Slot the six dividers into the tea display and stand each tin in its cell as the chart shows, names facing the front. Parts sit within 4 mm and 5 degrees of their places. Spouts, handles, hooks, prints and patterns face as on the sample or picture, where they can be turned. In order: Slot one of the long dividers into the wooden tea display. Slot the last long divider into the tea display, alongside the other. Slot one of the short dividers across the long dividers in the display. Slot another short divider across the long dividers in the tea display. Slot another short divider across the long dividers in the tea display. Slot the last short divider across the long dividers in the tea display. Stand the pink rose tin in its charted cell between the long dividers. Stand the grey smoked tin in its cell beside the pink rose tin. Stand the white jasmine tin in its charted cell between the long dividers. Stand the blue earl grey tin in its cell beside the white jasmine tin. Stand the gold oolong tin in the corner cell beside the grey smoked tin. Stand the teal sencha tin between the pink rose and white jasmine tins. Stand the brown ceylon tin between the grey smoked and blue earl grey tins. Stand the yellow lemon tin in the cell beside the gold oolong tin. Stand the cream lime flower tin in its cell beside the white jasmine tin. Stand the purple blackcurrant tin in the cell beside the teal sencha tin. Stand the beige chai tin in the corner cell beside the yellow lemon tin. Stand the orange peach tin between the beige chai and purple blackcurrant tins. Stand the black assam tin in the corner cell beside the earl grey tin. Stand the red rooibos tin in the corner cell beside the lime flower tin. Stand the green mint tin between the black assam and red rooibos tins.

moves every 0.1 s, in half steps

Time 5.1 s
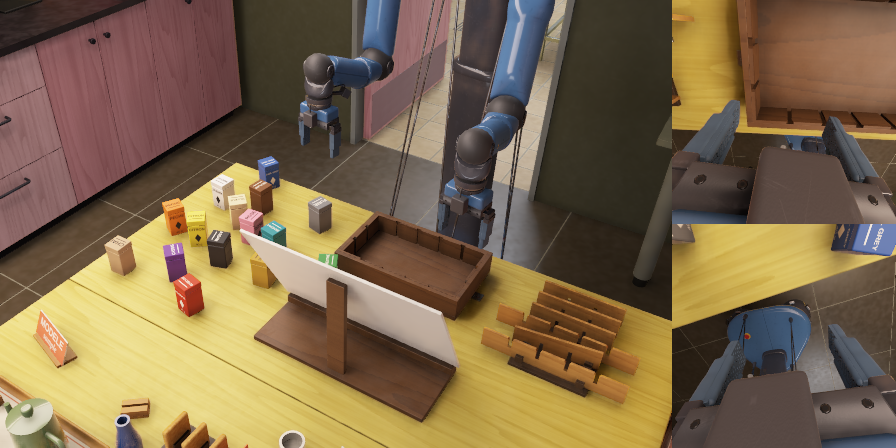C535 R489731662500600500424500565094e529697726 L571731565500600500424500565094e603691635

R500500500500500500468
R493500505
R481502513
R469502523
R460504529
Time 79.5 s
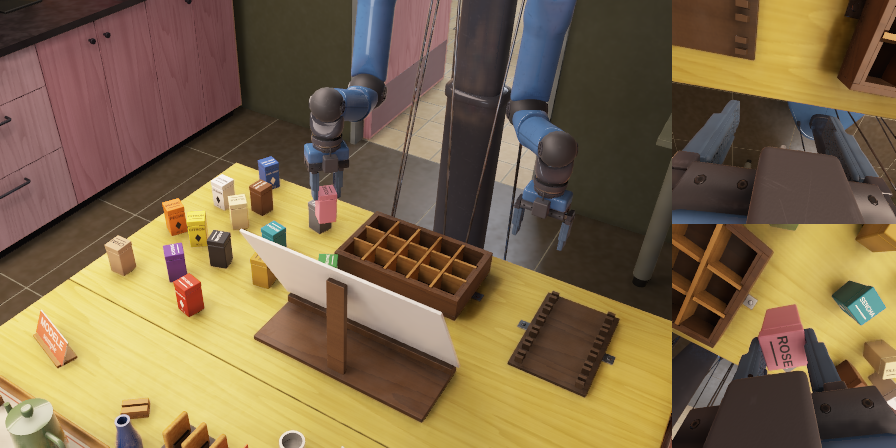C535 R495722593498600496404497472043e520690667 L613732564500600500416500555094e618691641

R572494475500462500500
R572496473500462500500
R574498473500464500500
R572498473500464498500
R572500473502464498500
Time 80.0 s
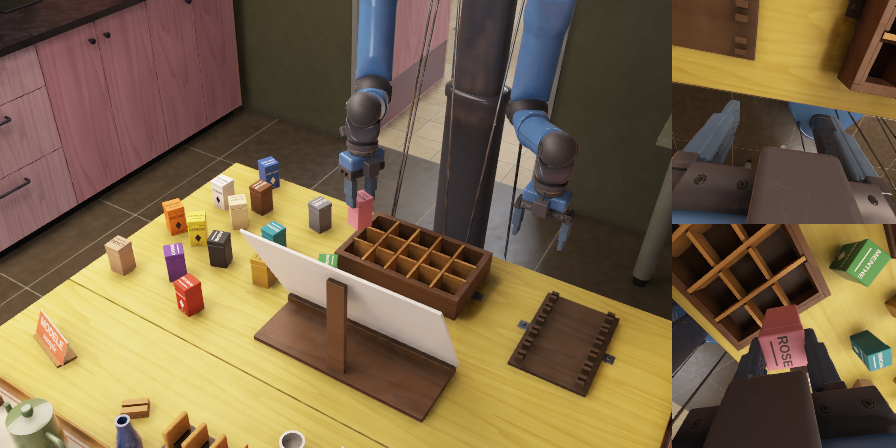C535 R515721585499600496420497440043e524689662 L613732563500600500416500555094e618691641

R570506472504464499500
R566512474504466501500
R559520476504468501500
R540526483502474498500
R522526492500482498500
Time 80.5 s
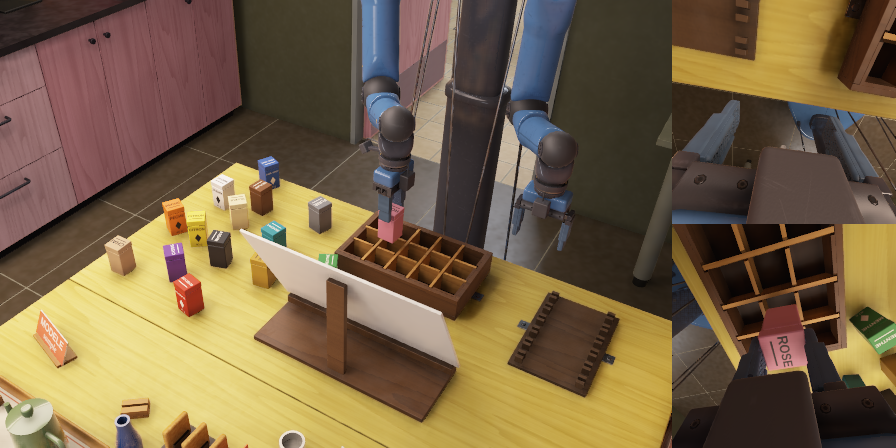C535 R531725579500600500440500420043e528687656 L613732563500600500416500555094e618691641

R508516499500490500500
hold
hold
hold
R498518500 L500500500
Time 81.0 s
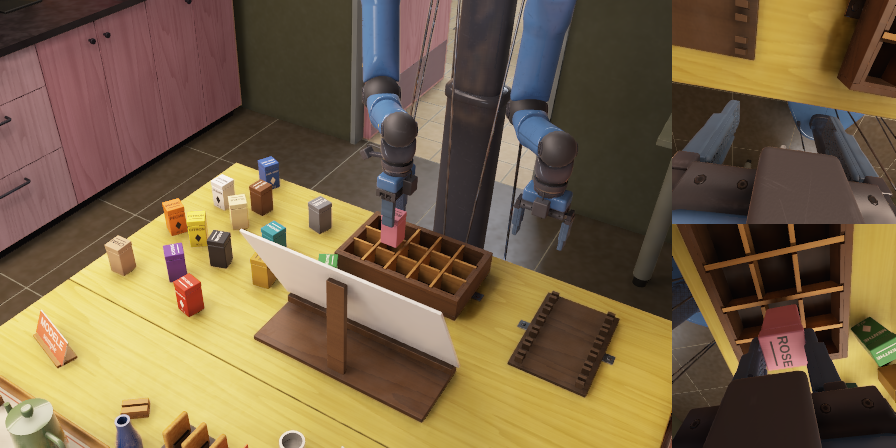C535 R532728578500600500445500416043e528687656 L613732564500600500416500555094e618691641

R498540500
R498550500
R500550502
R500540502
R500528500498500500510
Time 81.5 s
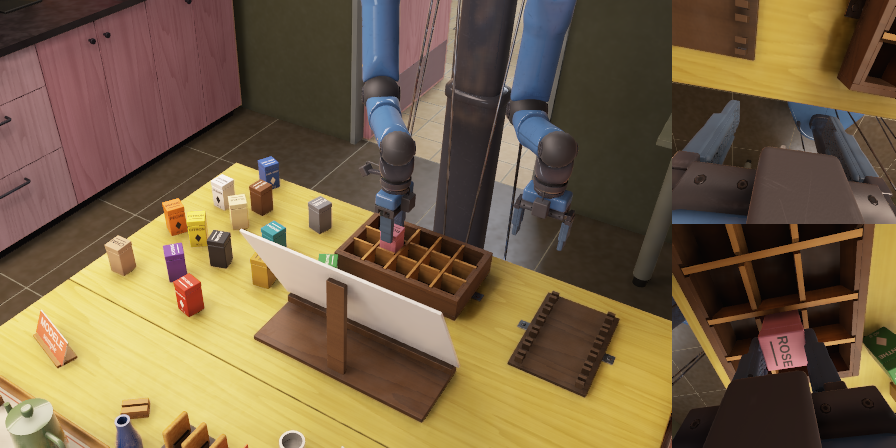C535 R532740578500600500445500416043e528688658 L613732564500600500416500555094e618691641

R500516500498500500504
R502506500500500500500
hold
hold
hold
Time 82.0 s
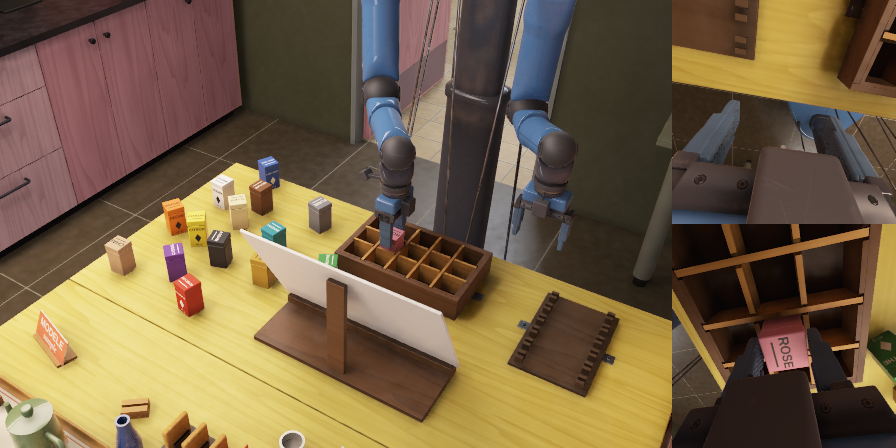C535 R532742578500600500445500416047e528688658 L613732564500600500416500555094e618691641

hold
hold
hold
hold
R498488500
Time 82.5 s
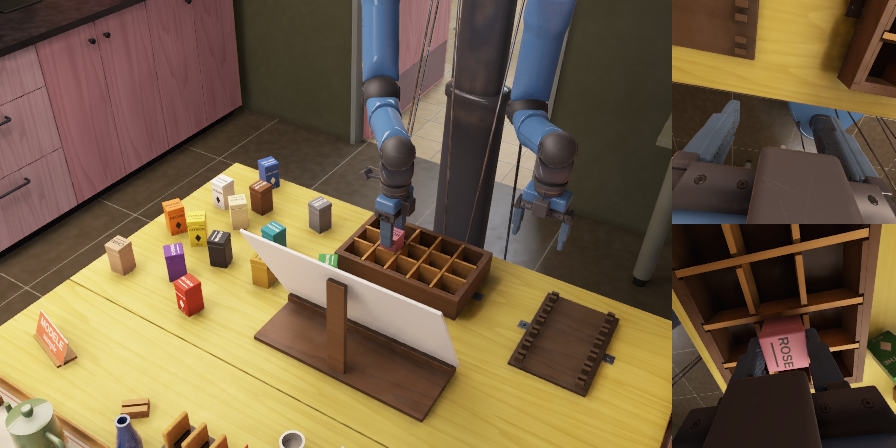C535 R532742578500600500445500416047e528688658 L613732564500600500416500555094e618691641

R498476500
R500462502
R497458506500500500515
R476468520500504500500
R452482538500508500500
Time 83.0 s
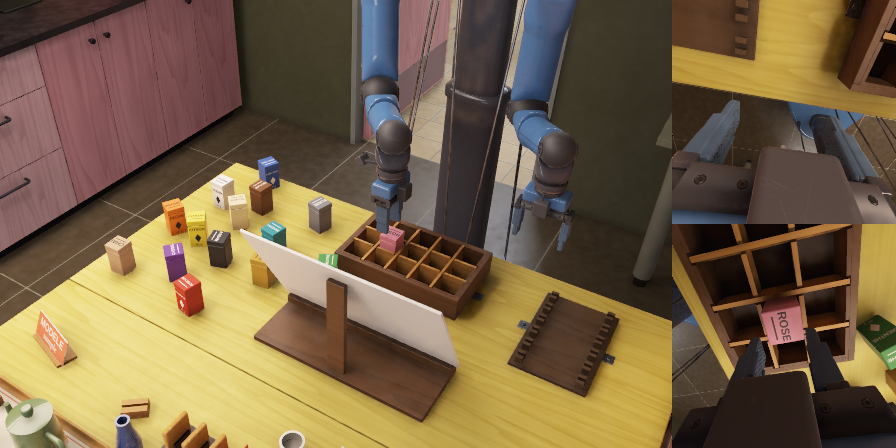C535 R529733581500600500444500417047e528688659 L613732563500600500416500555094e618691641

R431492554500512500500
R419498564500512500500
R416500568502512500500
R416500568502514500500
R416500568500514500500
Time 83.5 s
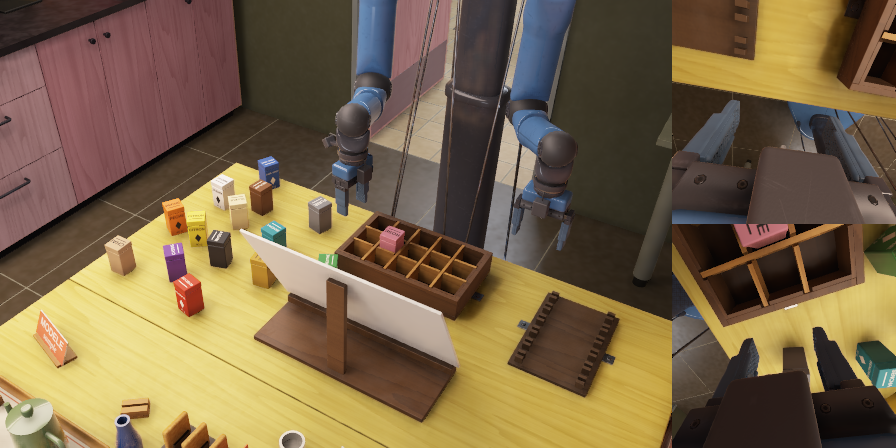C535 R507733599501600500434500425062e524691674 L613732564500600500416500555094e618691641

R419500566500514502500
R426500558502512502500
R438502550502510500500
R453508536502506500500
R469512523502504502500
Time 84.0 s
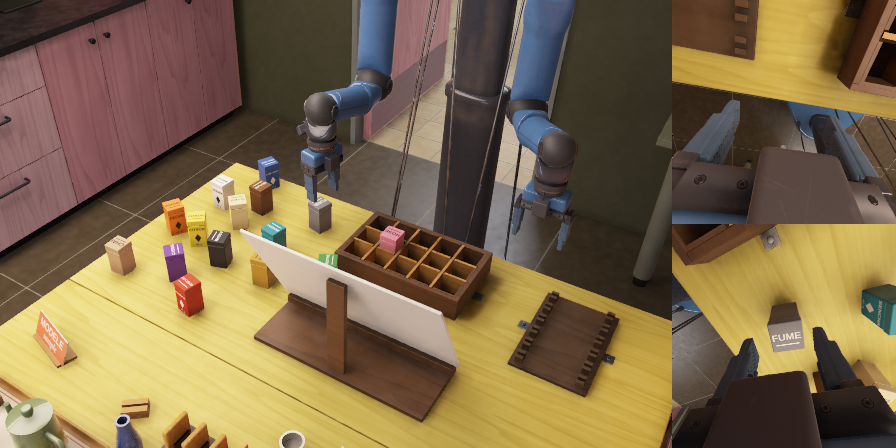C535 R490734613501600500427500431062e525692682 L613732564500600500416500555094e618691641

R486508512
hold
R500500500
R500500500
R500504500500502500500
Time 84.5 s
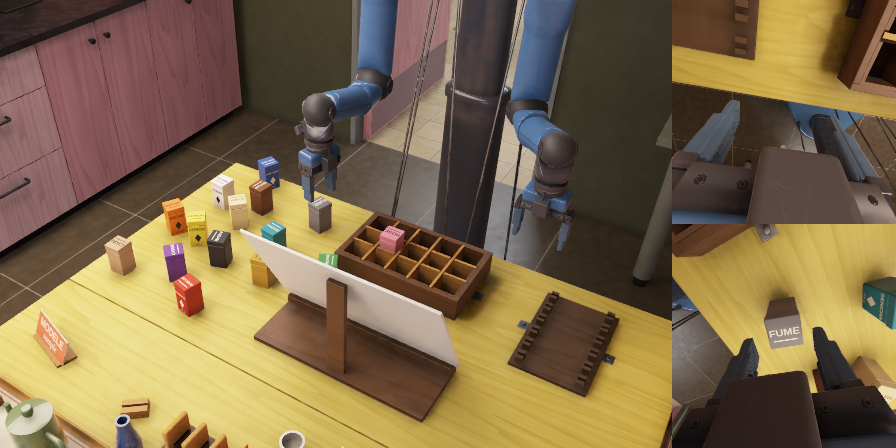C535 R489735614500600500427500432062e525692683 L613732564500600500416500555094e618691641

R500522502
R500542502498502500500
R500546500
R500538500
R500522500
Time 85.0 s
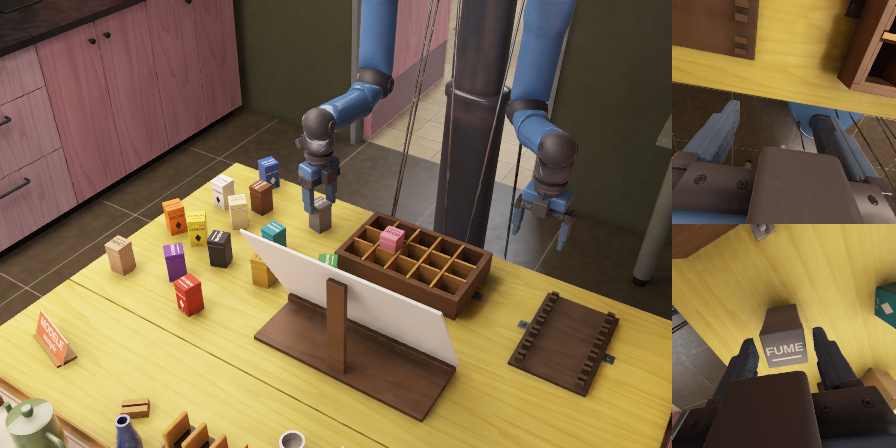C535 R489745614500600500426500433062e526692684 L613732564500600500416500555094e618691641

R500508500
hold
R500498500500500500460
R500498500500500500460
R500500500500500500460
hold
R500500500500500500460
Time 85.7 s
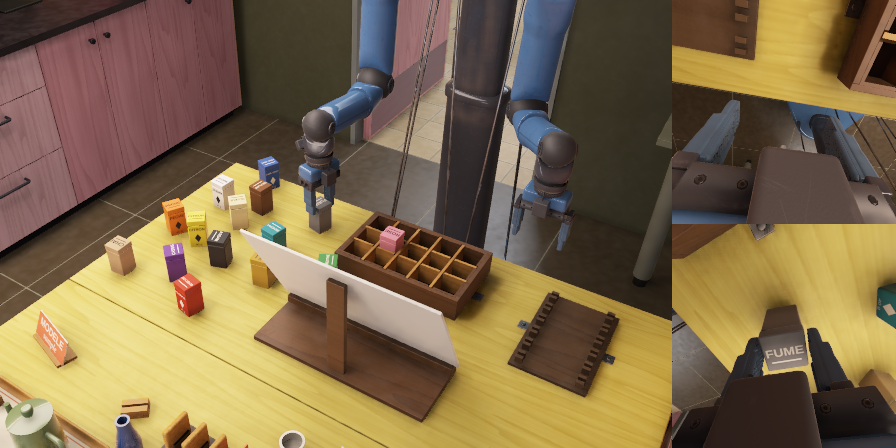C535 R489745614500600500426500433044e526692685 L613732564500600500416500555094e618691641

R500498500500500500460
R500496500500502500490
R500482500500506500490
R502466498500512500490
R507452493500522500500
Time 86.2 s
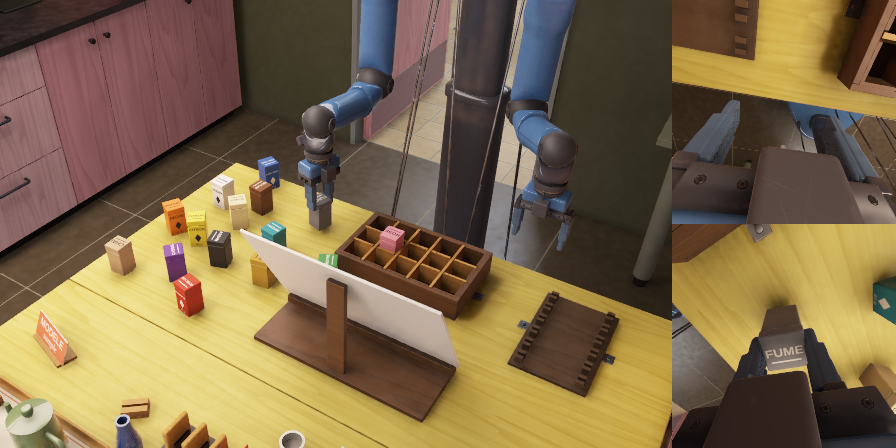C535 R489742614500600500424500435043e526692684 L613732564500600500416500555094e618691641

R511444484500530500500
R519442475500534500500
R526448468500536500500
R529458463498536500500
R534464460496534499500
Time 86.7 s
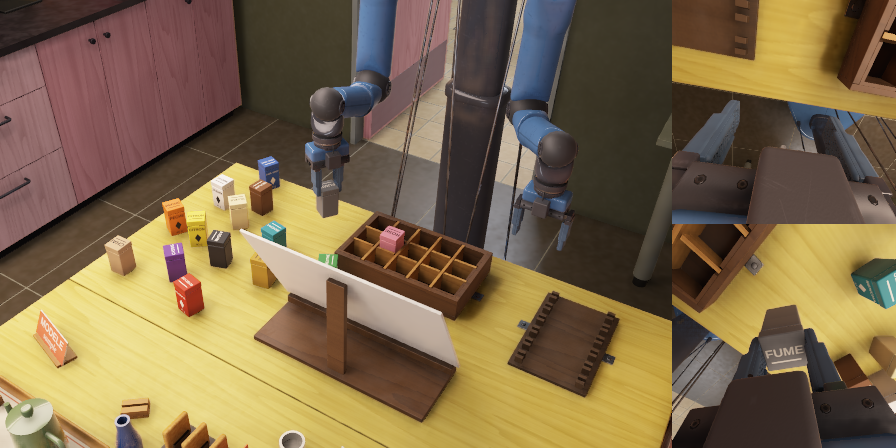C535 R495727606499600499407499464043e524692678 L613732564500600500416500555094e618691641

R536470458494534501500
R539476456492534501500
R539480452492534499500
R540484450494536497500
R538486448496536497500
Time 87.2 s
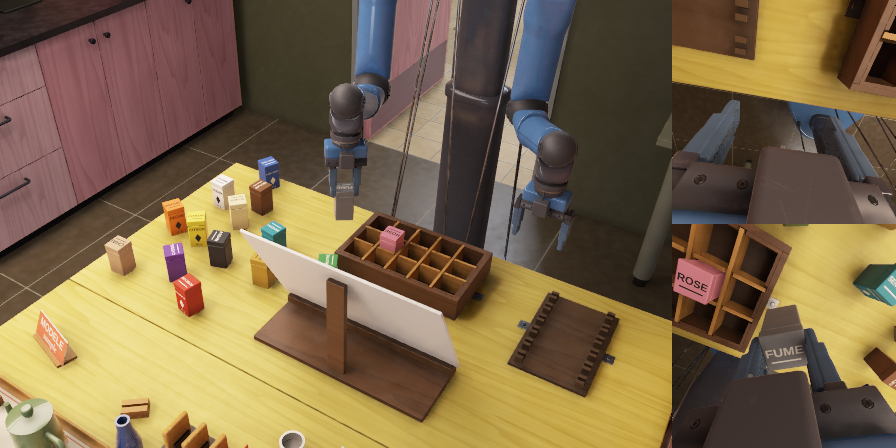C535 R505721594498600494400498496043e523691670 L613732564500600500416500555094e618691641

R538488448499534496500
R540490448501534496500
R540492446501536496500
R539494444503536496500
R538494446505534497500
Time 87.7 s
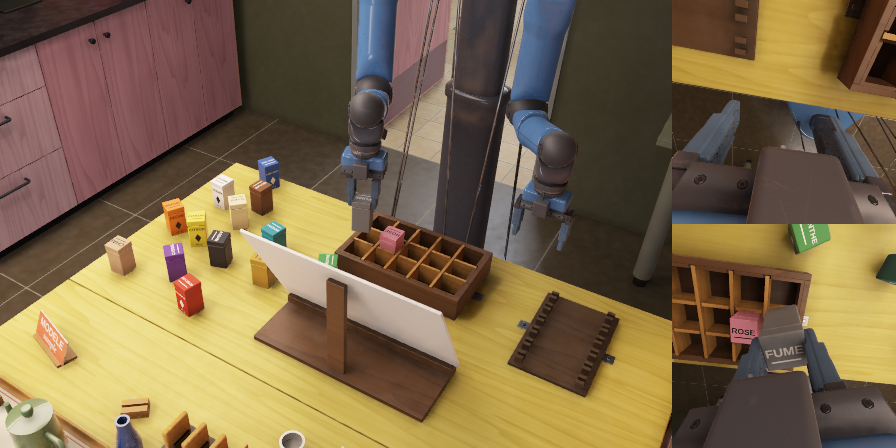C535 R516719578499600495404501530043e524687656 L613732564500600500416500555094e618691641

R538496446507534497500
R536498450506532499500
R528502460504526499500
R519506473502518500500
R508504487500510500500
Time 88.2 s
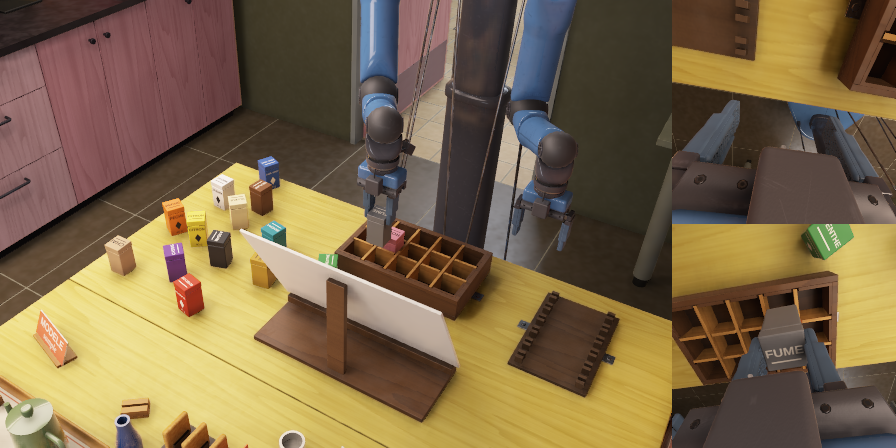C535 R524719566499600501416499553043e526682643 L613732563500600500416500555094e618691641

hold
hold
R500500502
hold
R502510500
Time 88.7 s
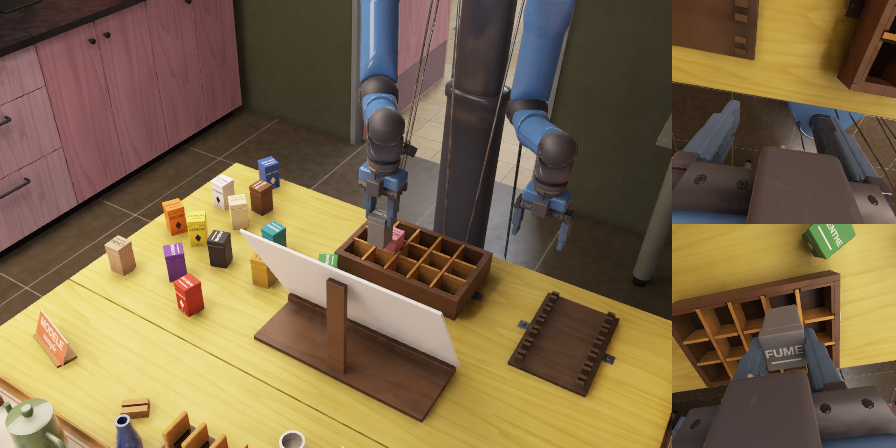C535 R524720566500600500416500555043e526682643 L613732564500600500416500555094e618691641

R504528501
R502550500
R500564500498500500500
R500568502
R500562502
